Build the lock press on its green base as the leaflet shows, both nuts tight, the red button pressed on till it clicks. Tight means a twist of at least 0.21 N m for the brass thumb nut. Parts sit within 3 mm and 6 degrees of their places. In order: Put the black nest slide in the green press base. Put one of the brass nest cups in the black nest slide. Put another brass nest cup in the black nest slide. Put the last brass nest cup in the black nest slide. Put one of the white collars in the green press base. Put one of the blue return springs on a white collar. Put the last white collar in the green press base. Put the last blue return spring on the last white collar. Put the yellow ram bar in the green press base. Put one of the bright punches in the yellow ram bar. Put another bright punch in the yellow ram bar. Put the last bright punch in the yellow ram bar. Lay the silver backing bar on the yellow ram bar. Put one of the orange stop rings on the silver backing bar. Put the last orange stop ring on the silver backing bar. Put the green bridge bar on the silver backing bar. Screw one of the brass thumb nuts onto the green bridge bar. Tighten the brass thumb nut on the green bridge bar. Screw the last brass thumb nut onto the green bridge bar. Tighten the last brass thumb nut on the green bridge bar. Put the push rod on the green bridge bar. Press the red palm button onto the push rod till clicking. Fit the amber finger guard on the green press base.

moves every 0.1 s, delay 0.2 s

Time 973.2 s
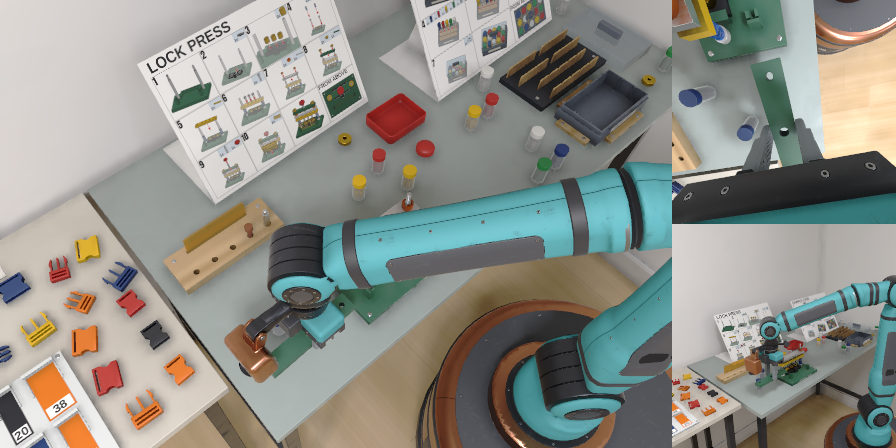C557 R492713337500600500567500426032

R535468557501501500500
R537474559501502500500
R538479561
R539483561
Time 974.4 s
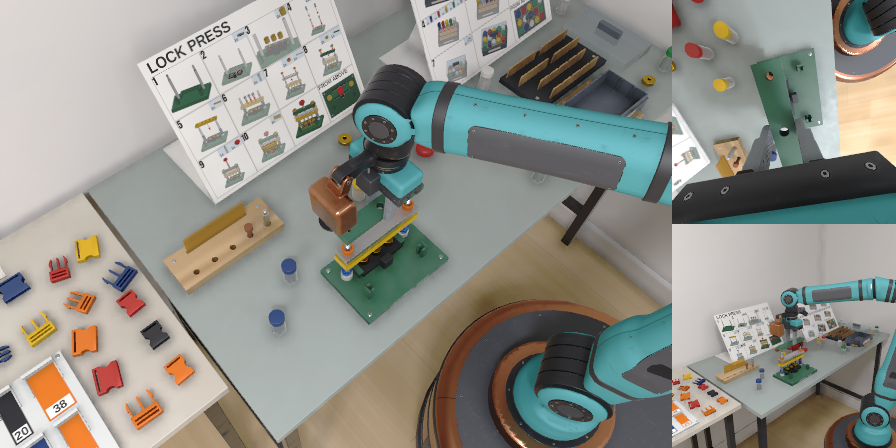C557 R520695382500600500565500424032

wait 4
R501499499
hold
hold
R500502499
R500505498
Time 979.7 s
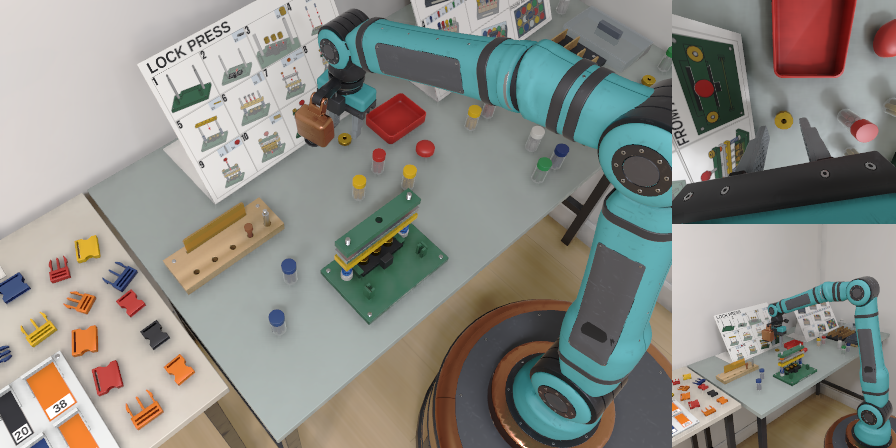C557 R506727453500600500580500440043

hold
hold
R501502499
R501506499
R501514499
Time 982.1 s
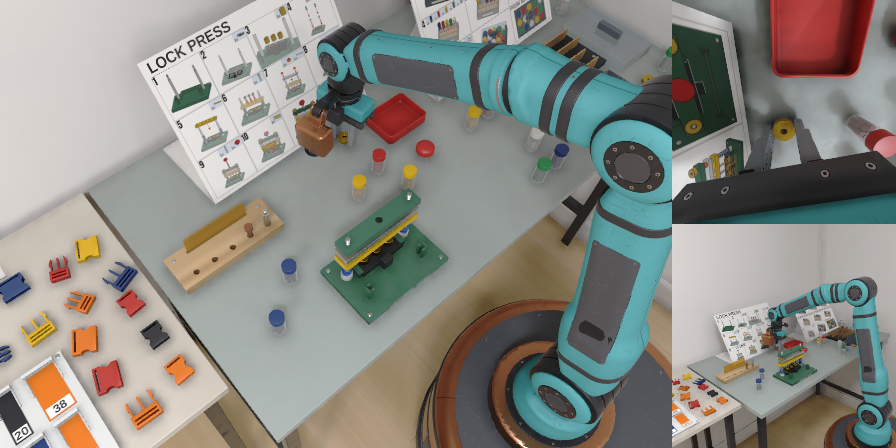C557 R506734452500600500581500441029

R501455446500470500500
R501460438500465500500
R501464434500462500500
R501467432500459500500
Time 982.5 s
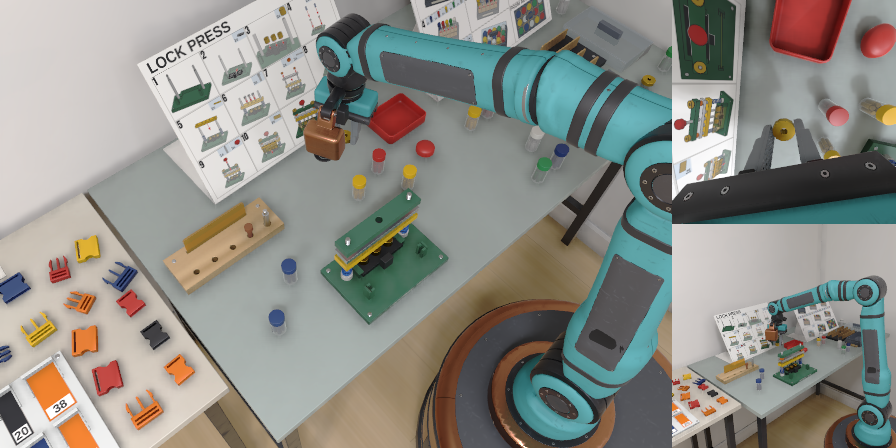C557 R506720440500600500594500465029

R501469431499457500500
R501470431499456500500
R501470431499456500500
R501470431499457500500
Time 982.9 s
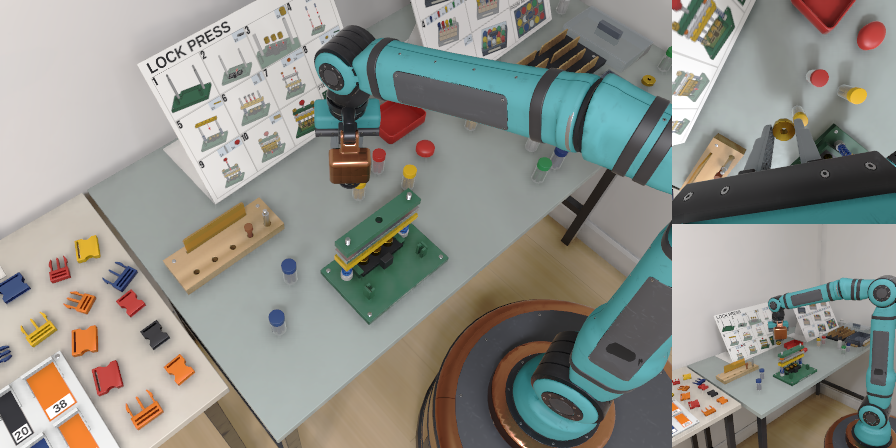C557 R506710419500600501600500508029

R501470430500457500500
R501471430500459500500
R501473430500461500500
R501478431499466499500
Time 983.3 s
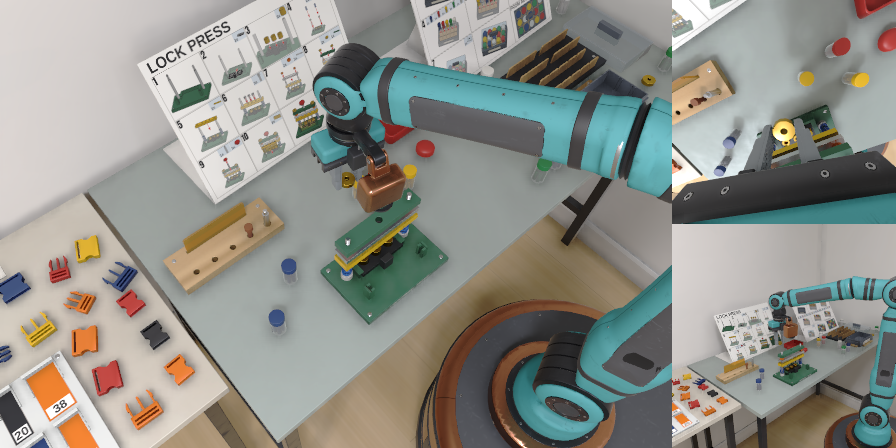C557 R506701398500600500585500552029

R501483435499470500500
R501493449499478500500
R501501465499485500500
R501505481499492500500
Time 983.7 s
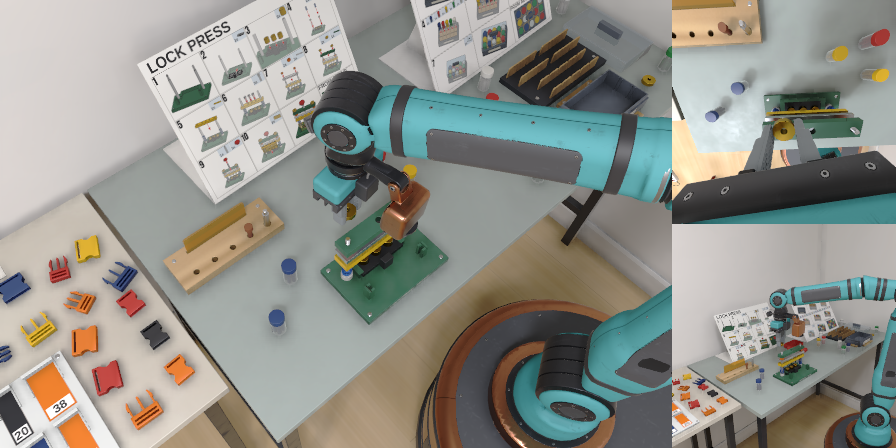C557 R506694377500600501560499580029

hold
hold
hold
hold
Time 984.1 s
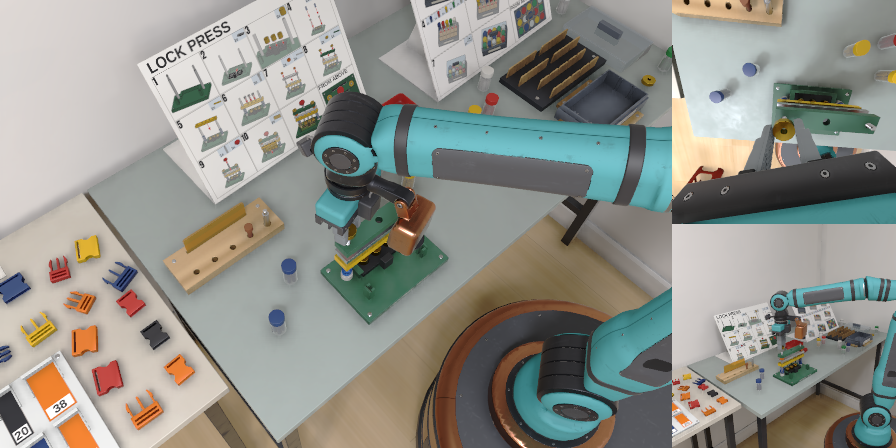C557 R506695371500600500552500585029

hold
hold
hold
R501499501
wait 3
R501502500
R501505500
R502509500
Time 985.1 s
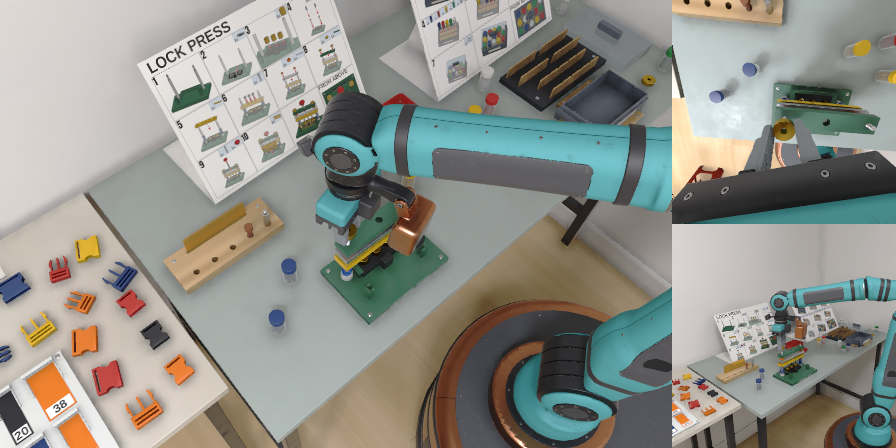C557 R506695371500600500552500585029

R502510500
R502510500
R501509500
R501508500
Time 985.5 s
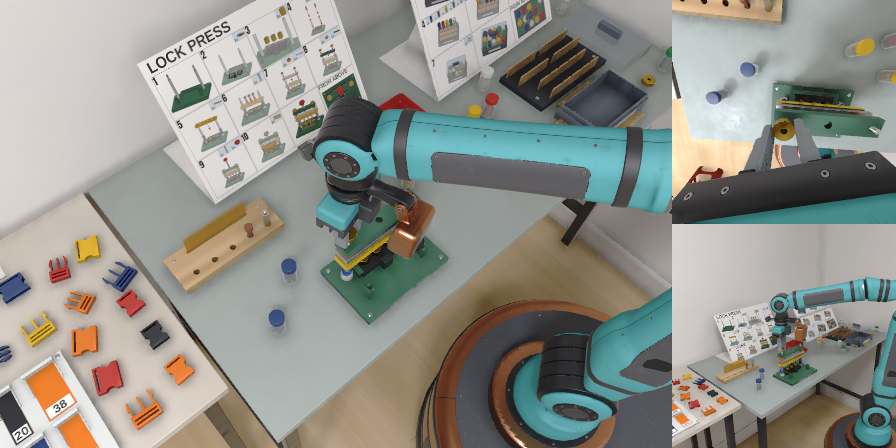C557 R506698371500600500552500585029

R501506500
hold
hold
hold
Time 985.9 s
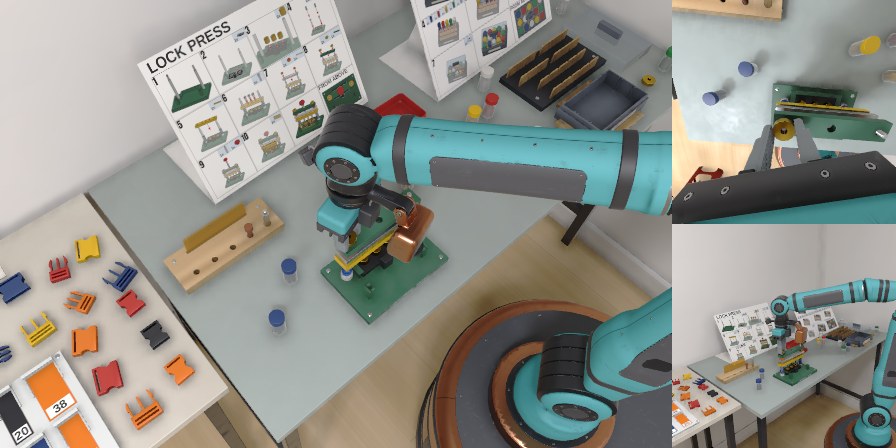C557 R506701371500600500552500585029

R501501500501522500500
R501501500500544500500
R501501500500563500500
R501501500500571500500
R501501500500574500500
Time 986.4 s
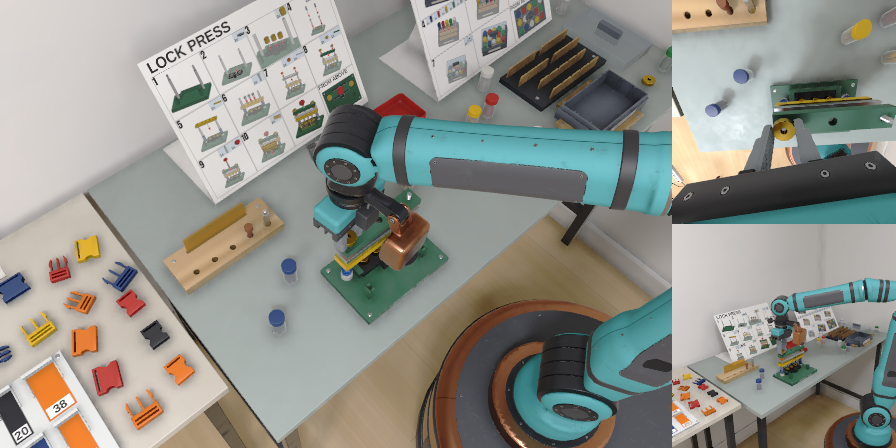C557 R506701371500600500572500570029

R501501500500575500500
R502501500500575500500
R502501500500574500500
R502500500500574500500
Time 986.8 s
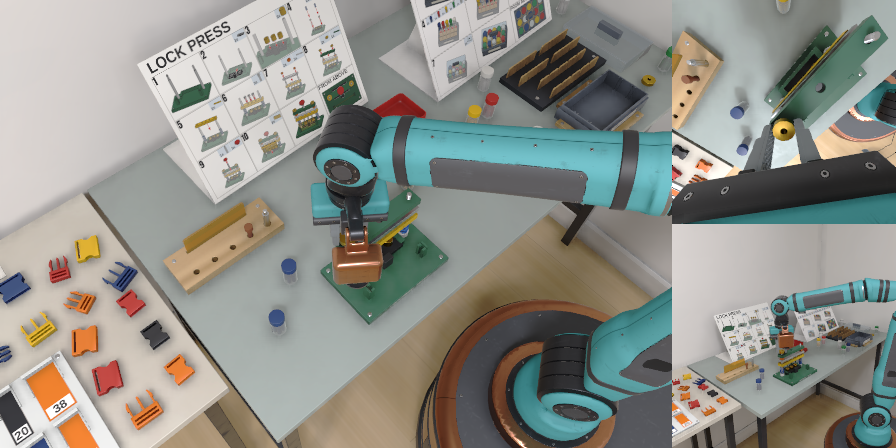C557 R506701371500600500600500508029

R502500500500574500500
R502500500500575500500
R502500500500575500500
R502500500500575500500
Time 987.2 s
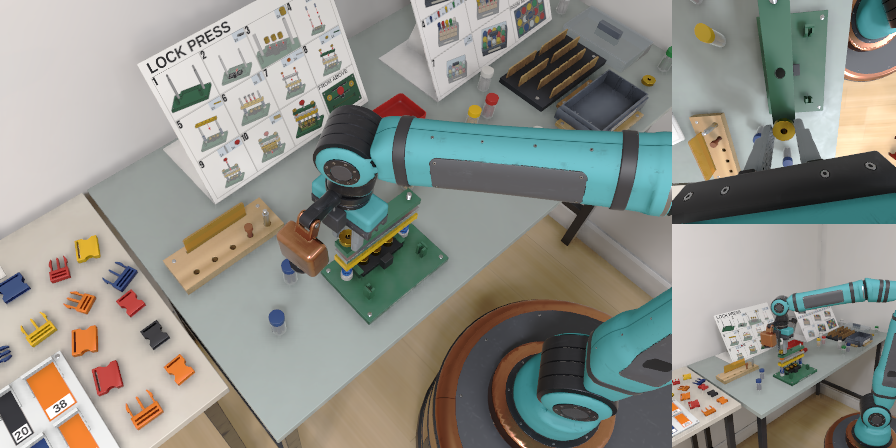C557 R506701371500600500568500427029

R502500500500575500500
R502500499500575500500
R502500499500575500500
R501500499500574500500
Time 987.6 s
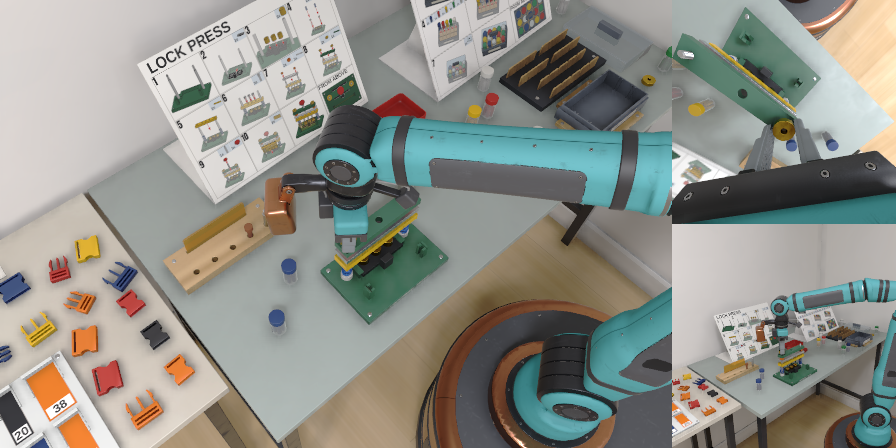C557 R506701371500600500495500400029

R501500499500574500500
R501500499500574500500
R501500499500575500500
R501500499500575500500
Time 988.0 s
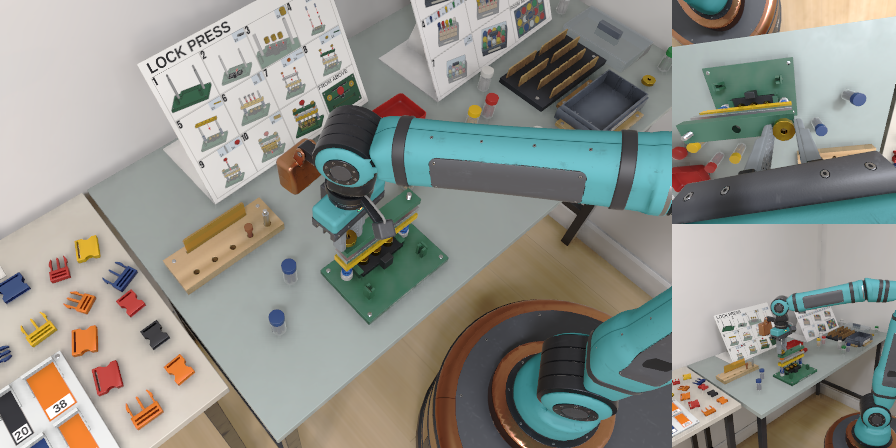C557 R506701371500600500425500434029

R501500499500575501500
R501500500500575501500
R501500500500574501500
R501500500500574500500
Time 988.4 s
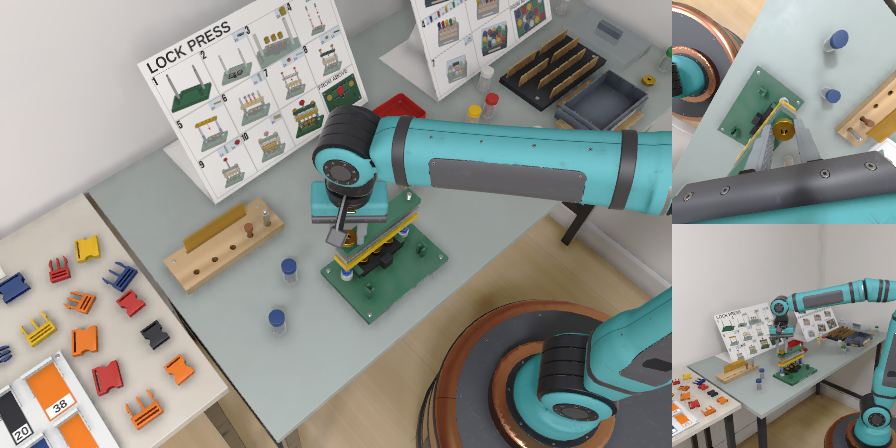C557 R506701371500600500400500509029

R501500500500574500500
R501500500500575500500
R501500500500575500500
R501500500500567500500
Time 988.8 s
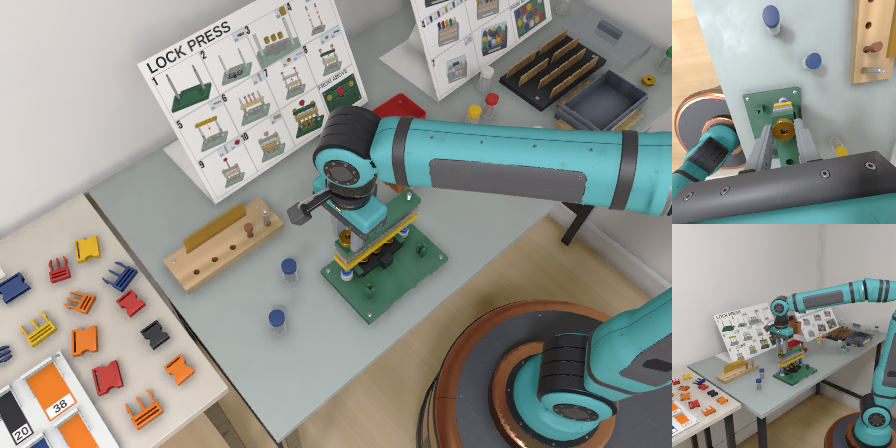C557 R506701371500600500437500578029

R501500500500550500500
R501500500500532501510
R501500500500516501507
hold
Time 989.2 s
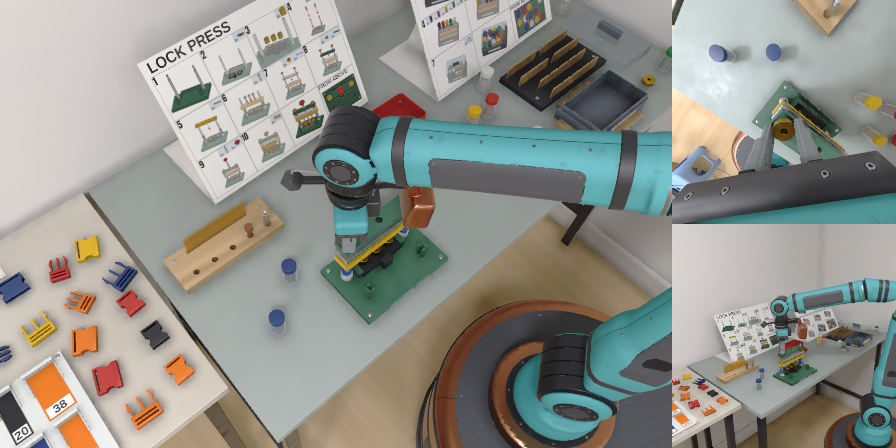C557 R506701371500600500500500600029

hold
R501498500500490500500
R500498500500469500500
R500498500500448500500
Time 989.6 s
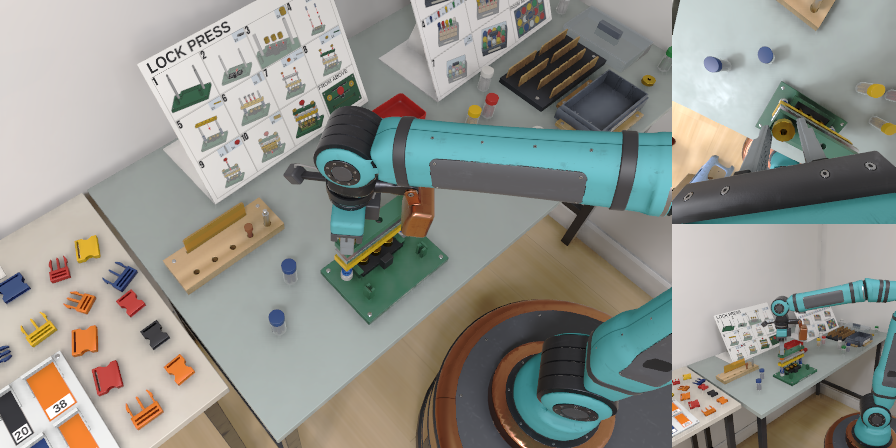C557 R506702371500600500509500600036

R500499499500433500500
R501499499500428500500
R501499499500426500500
R501499499501426500500
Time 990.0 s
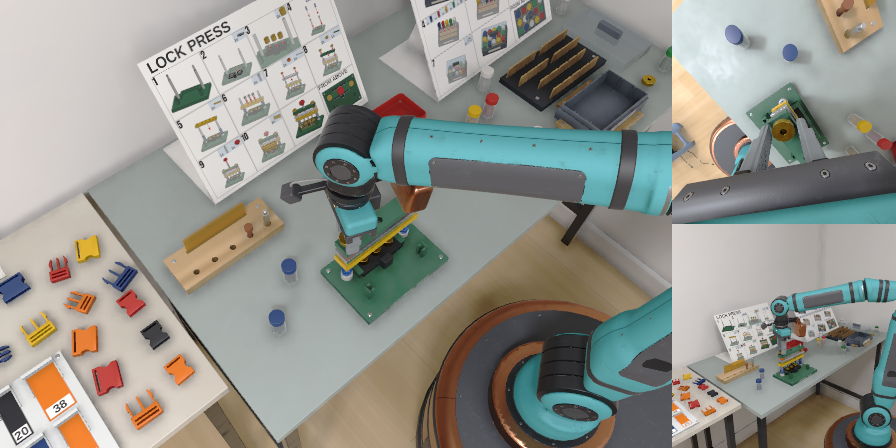C557 R506701371500600500458500591036

R501499499501425500500
R501499499501425500500
R502499500500425500500
R501499500500426500500
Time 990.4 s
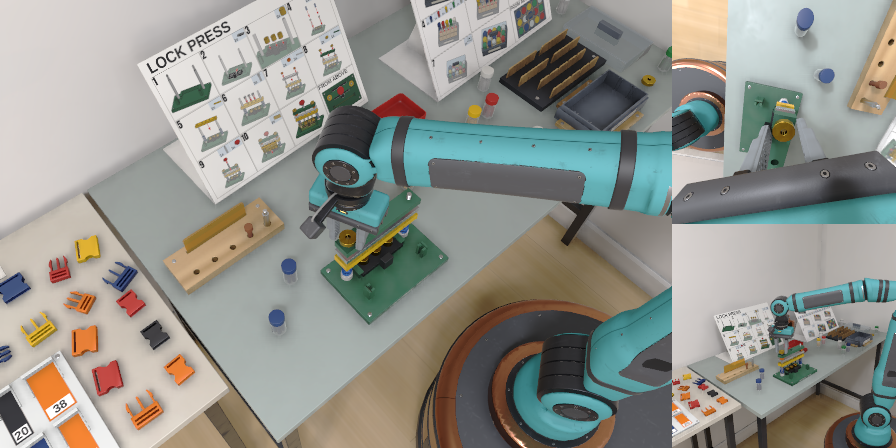C557 R506701371500600500405500532036

R501499500500426500500
R501499500500426500500
R501499500500426500500
R502499500500426500500
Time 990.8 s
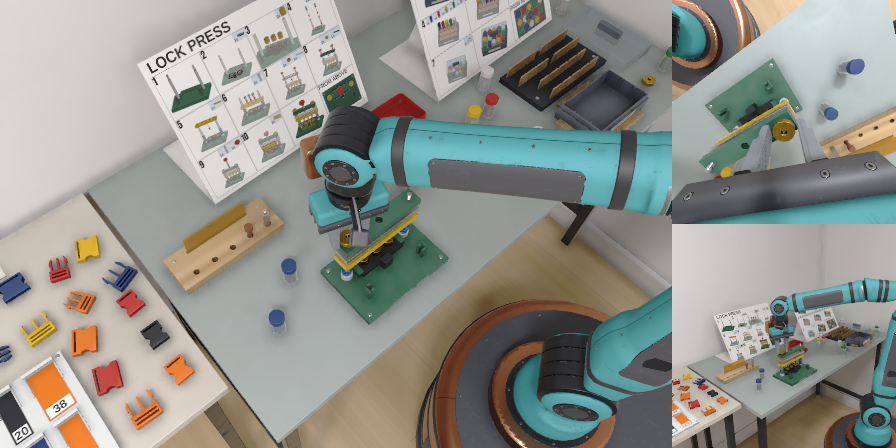C557 R506701371500600500411501454036

R501499500500426501500
R501499500499425501500
R501499500499425500500
R501499500500425500500
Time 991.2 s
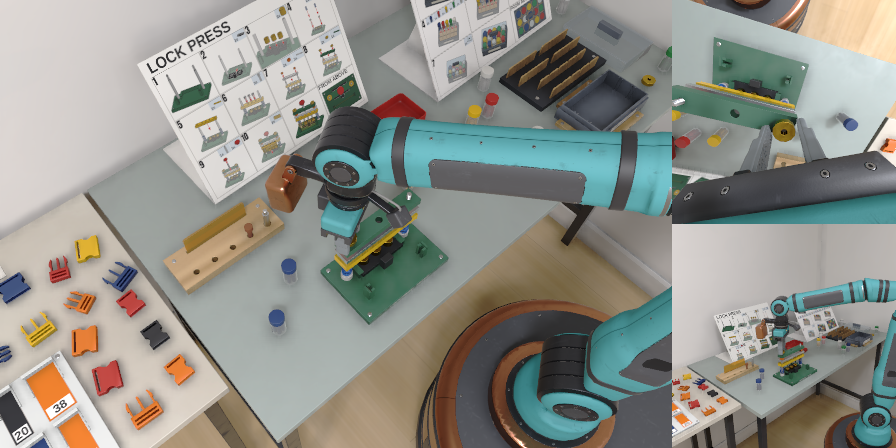C557 R506701371500600501472501404036

R501499500500426500500
R501499500500426500500
R501499500500426500500
R501499500500426500500
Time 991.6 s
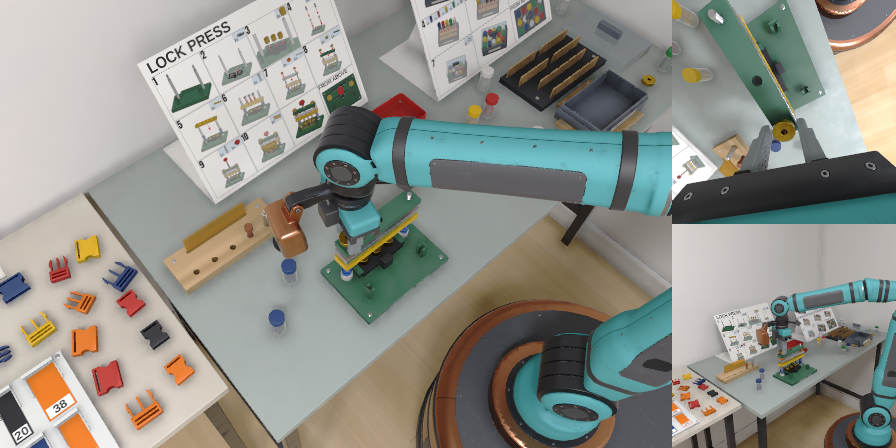C557 R506701371500600500550500414036

R501499500500426500500
R501499499500426500500
R501499499500425500500
R501499499500425499500
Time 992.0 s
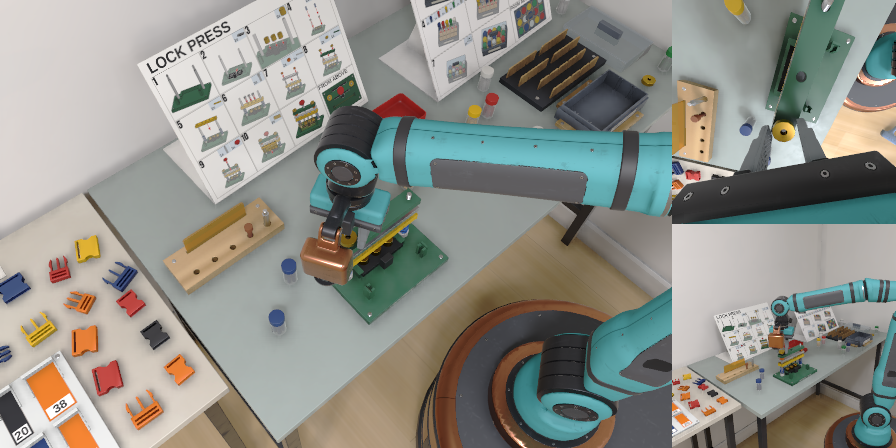C557 R506701371500600500597500476036

R501499500500425499500
R500499500500427500500
R500499500500440500500
R501499500500458500464
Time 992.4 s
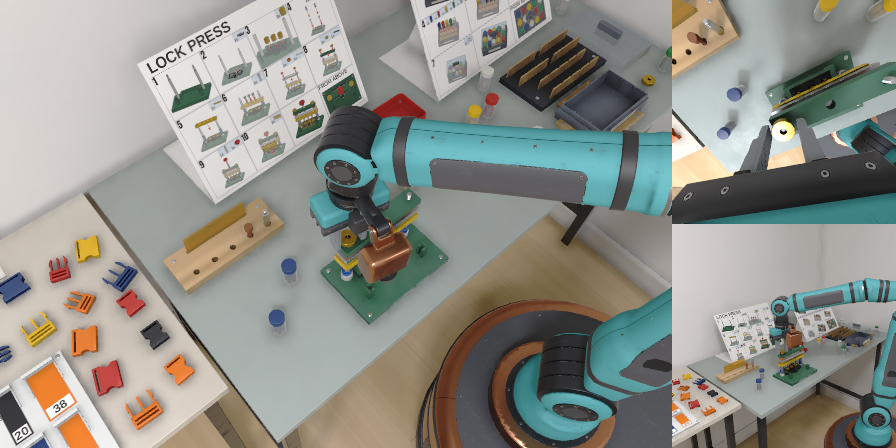C557 R507701371500600500584500554036

R501499500501477500500
R501499500501489500500
hold
hold
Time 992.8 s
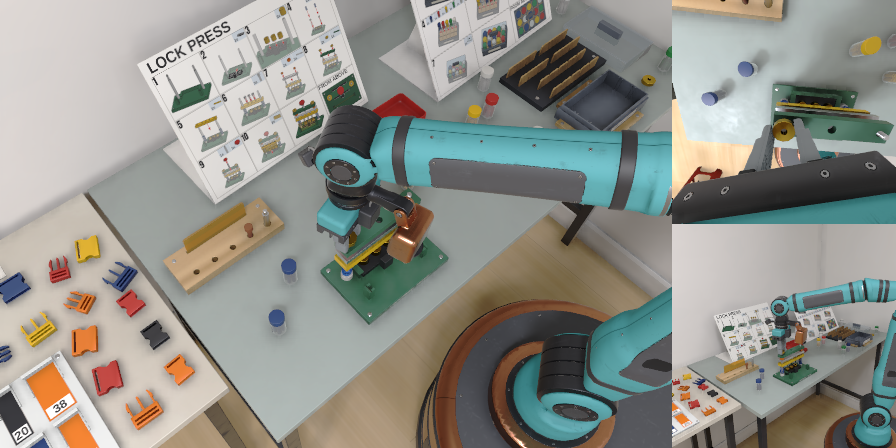C557 R506701371500600500552500585028

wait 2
R501499500500523500500
R501499500500545500500
R501499500500565500500
R501499500500571500500
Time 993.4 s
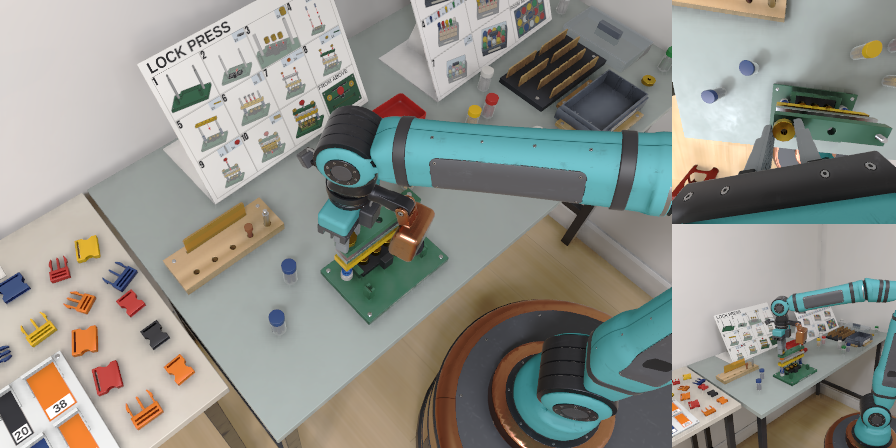C557 R506701371500600500551500586028

R501499500500573500500
R501499500500574500500
R501499500500575500500
R501499500500575500500
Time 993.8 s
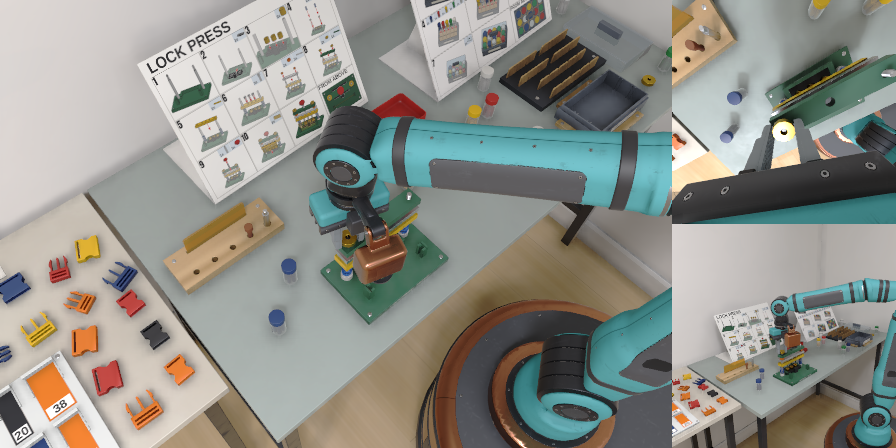C557 R506701371500600500595500530028

R501499500500575500500
R501499500500574500500
R501499500500574500500
R501499500500574500500
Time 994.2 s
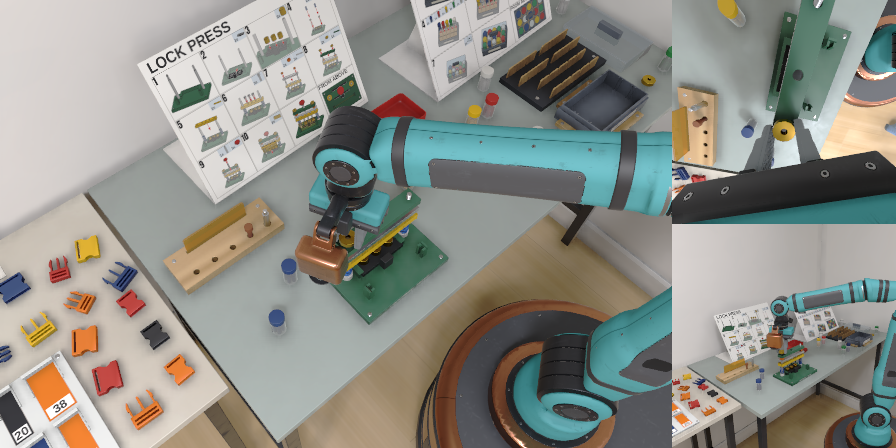C557 R506702371500600500588500452028

R501499500500574500500
R501499500500575500500
R501499500500575500500
R501499500500575500500
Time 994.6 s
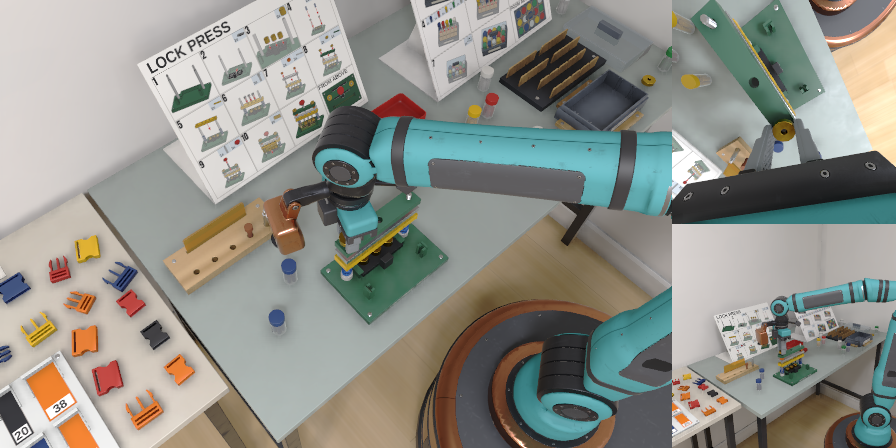C557 R506702371500600500526500403028

R501499500500574500500
R501499500500574500500
R501499500500574500500
R501499500500575500500
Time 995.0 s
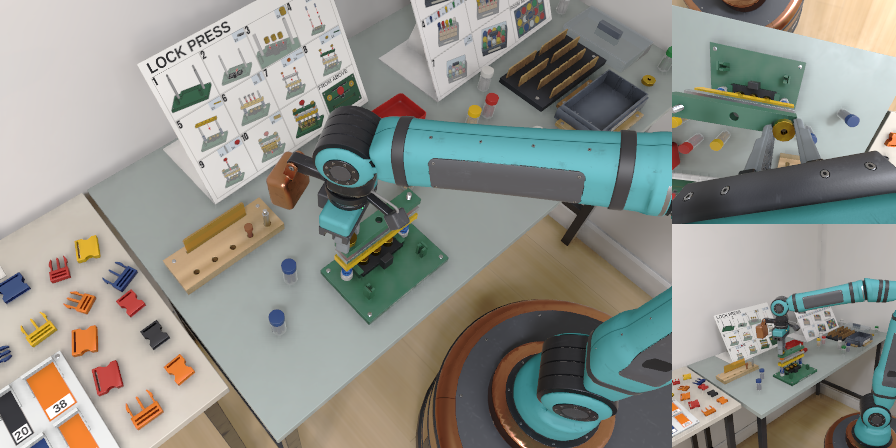C557 R506702371500600500448500415028

R501499500500575500500
R501499500500575500500
R501499500500574500500
R501499500500574500500
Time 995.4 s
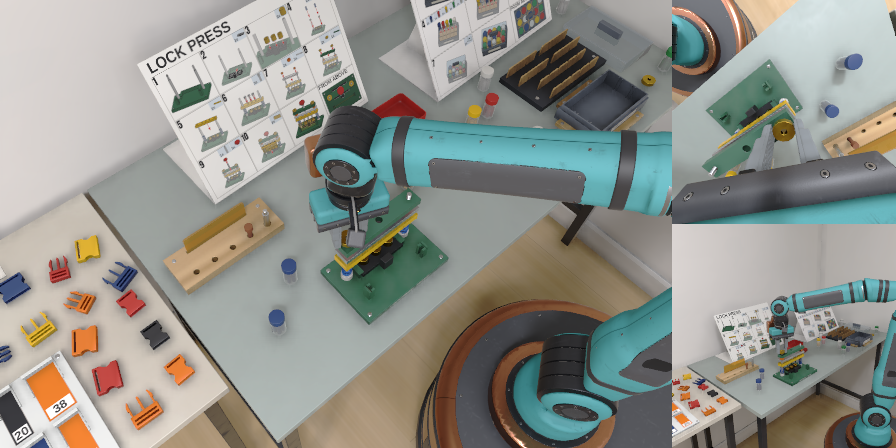C557 R506702371500600500402500479028

R501499500500574500500
R501499500500574500500
R501499500500574500500
R501499500500575500500
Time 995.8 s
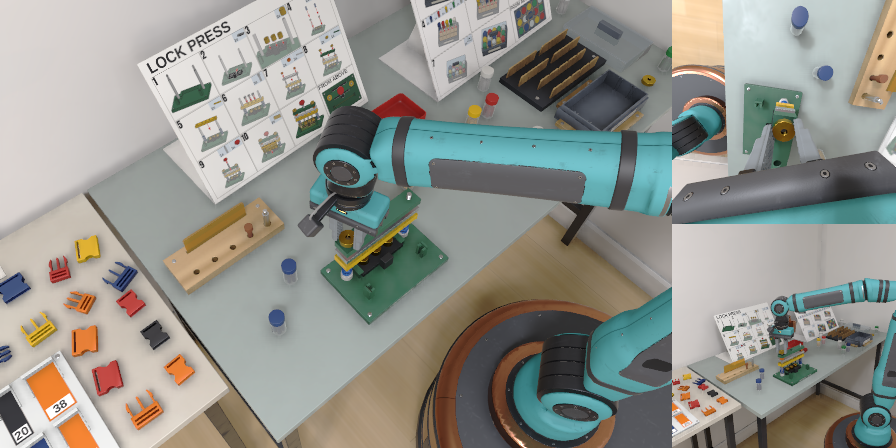C557 R506702371500600500417500556028

R501499500500567500500
R501499500500550500500
R501499500500531500510
R501499500500515500508
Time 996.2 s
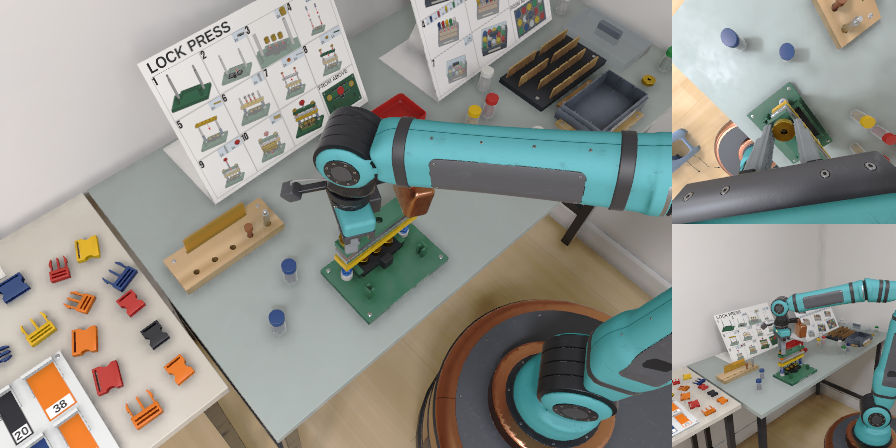C557 R506702371500600500482500598028

hold
hold
R501499499500490500500
R501499499500469500500
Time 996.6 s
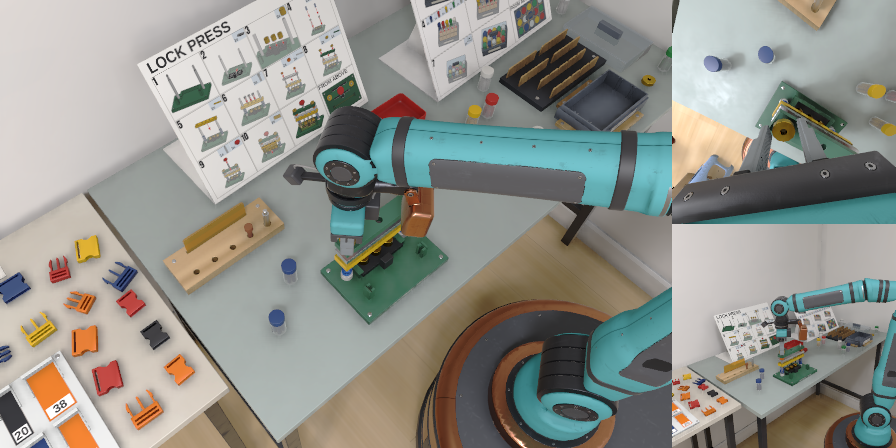C557 R506702371500600500509500600036

R501499500500448500500
R501499500500433500500
R501499500500427500500
R501498499500426500500
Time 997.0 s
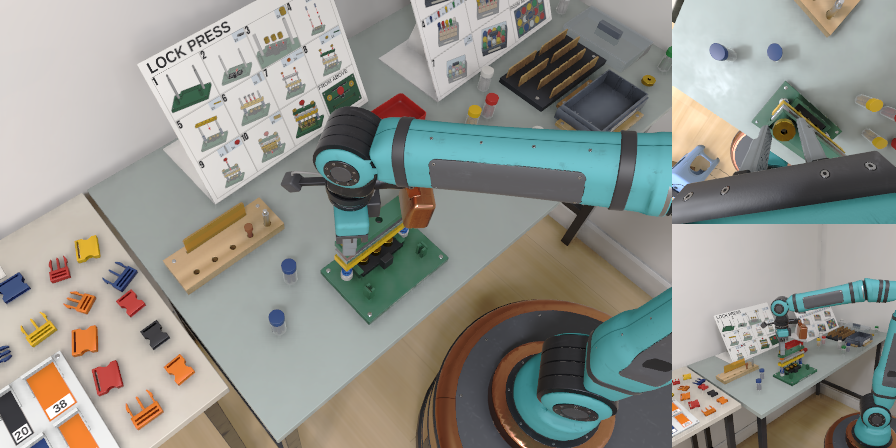C557 R506702371500600500485500599036

R501498499500426500500
R501498500500426501500
R501499500500426501500
R501499500500425501500
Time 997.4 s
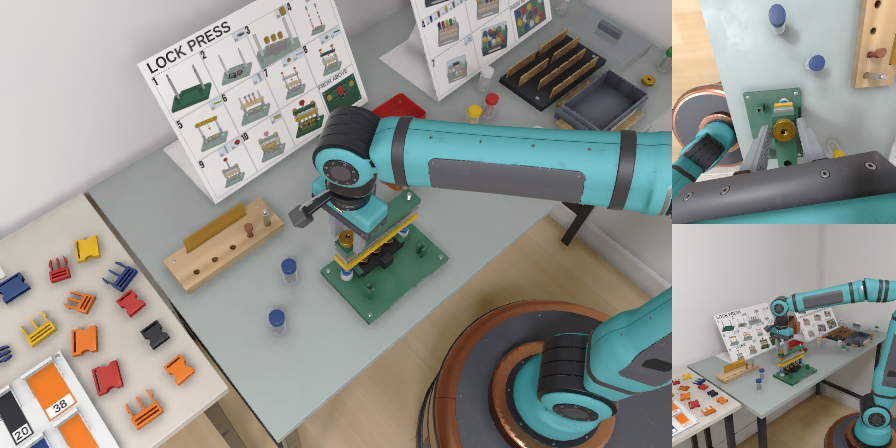C557 R506702371500600500425501567036

R501499500501425500500
R501499500501425500500
R501499500500426500500
R501499500500426500500
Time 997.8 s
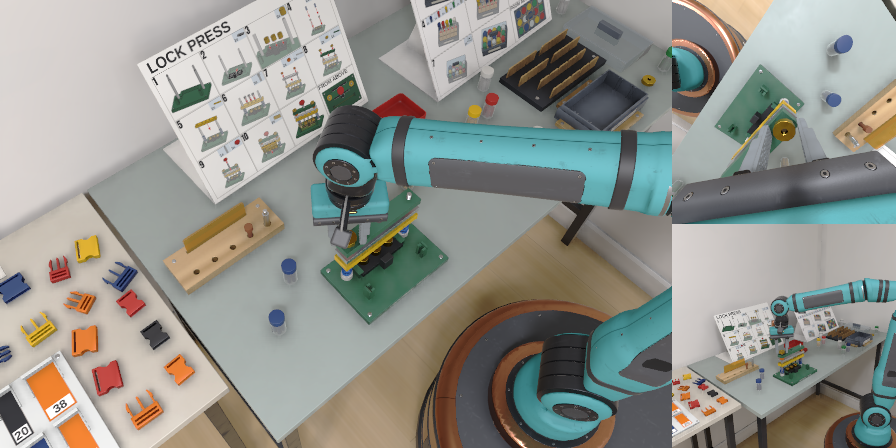C557 R506702371500600500402500482036

R501499500500426501500
R501499500500426501500
R501499499500426500500
R501498499500426500500
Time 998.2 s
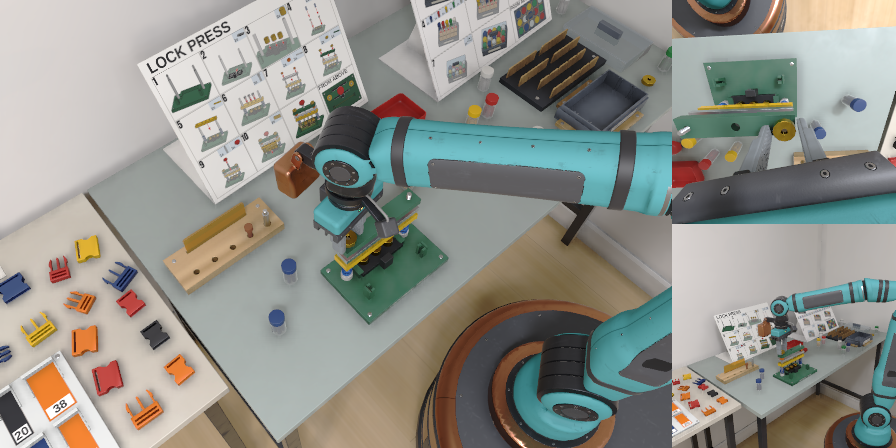C557 R506702371500600500445500417036

R501499500500425500500
R501498500500425500500
R501499500500425500500
R501499500500426500500
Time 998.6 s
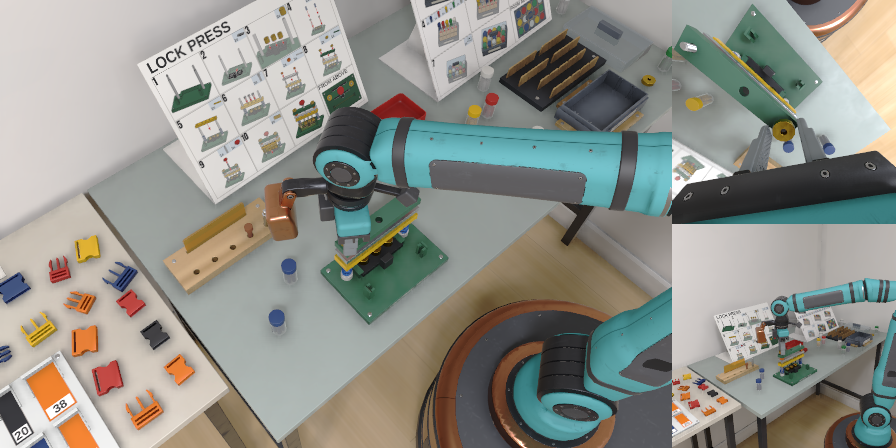C557 R506702371500600500522500402036

R501499500500426500500
R501499500500426499500
R501499500500426499500
R500499500500426499500
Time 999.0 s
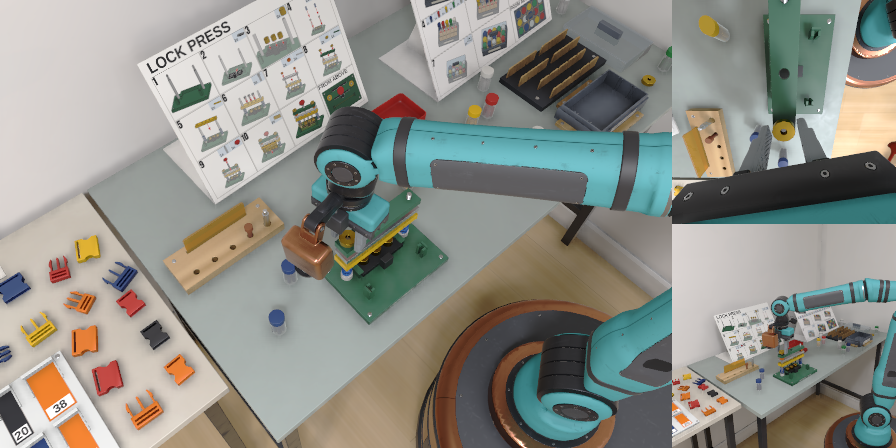C557 R506702371499600500586501449036

R500499500500426500500
R501498499500425500500
R501498499500426500500
R501499499500440500500
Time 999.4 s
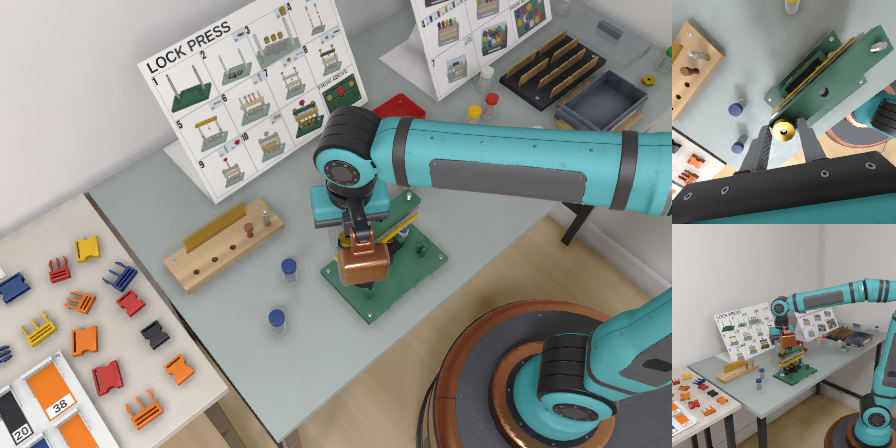C557 R506702371500600500596500526036

R501499500500458500464
R501499500500477500500
R501499500
hold
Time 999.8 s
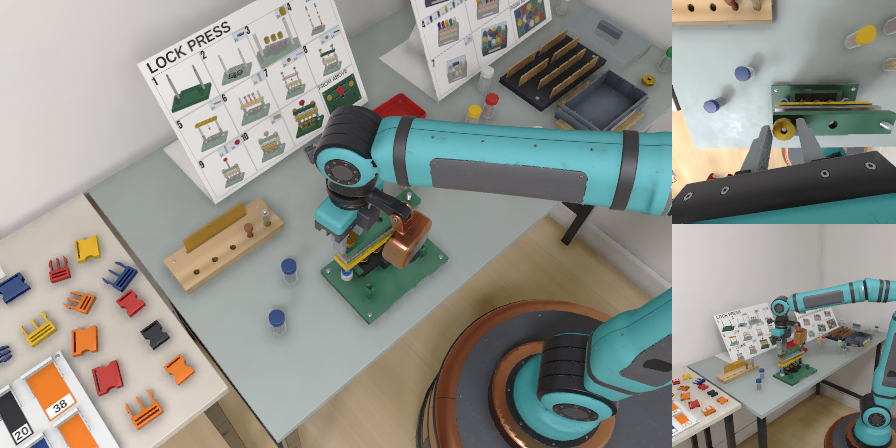C557 R506701371500600500557501582029

hold
hold
R501499500500522500500
R501499500500544500500
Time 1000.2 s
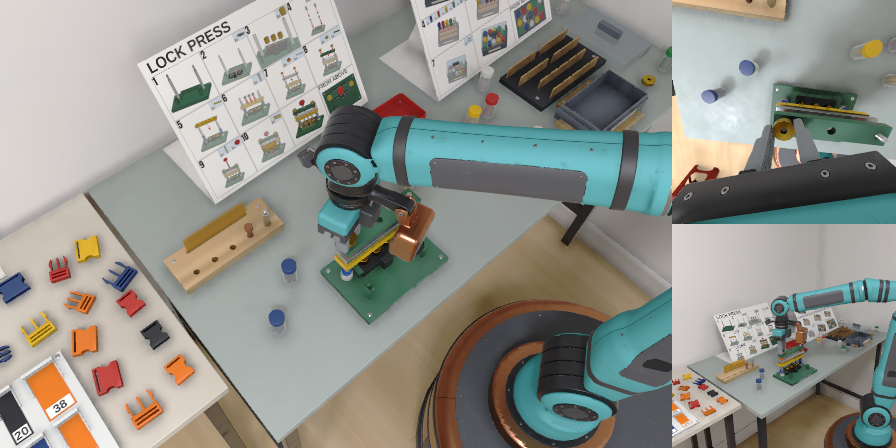C557 R506701371500600500549501587028

R501499500500564500500
R501499500500571500500
R501499500500574500500
R501499500500574500500
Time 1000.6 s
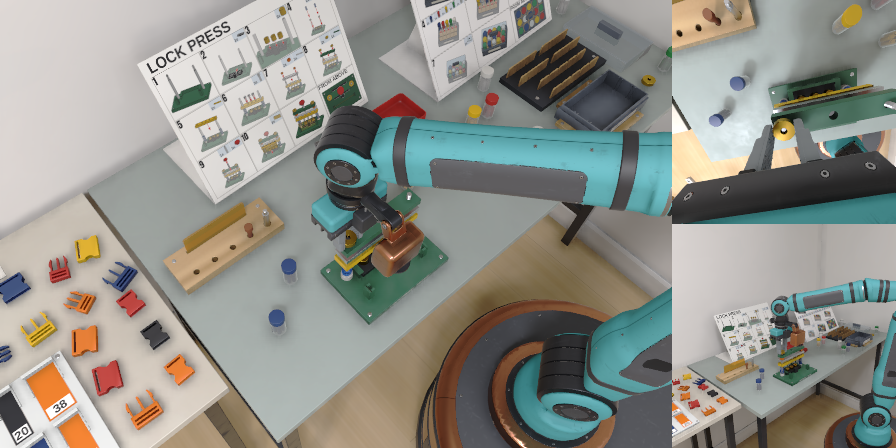C557 R506701371500600500582500557028

R501499500500575500500
R501499500500574500500
R501499500500574500500
R501499500499574500500
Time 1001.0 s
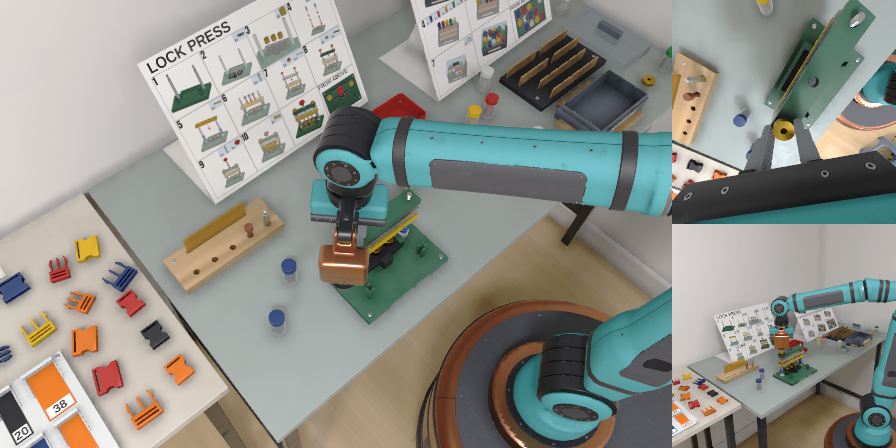C557 R506701371500600500598500480028

R501499500499575500500
R501499500500575500500
R502499500500575500500
R502499500500574500500
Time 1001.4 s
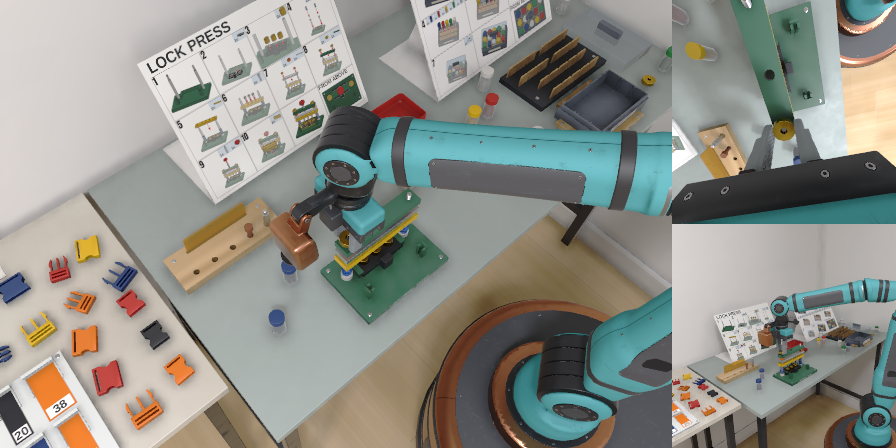C557 R506702371500600500554500416028

R502499500500574500500
R502499500500574500500
R502499500500575500500
R502499500500575500500
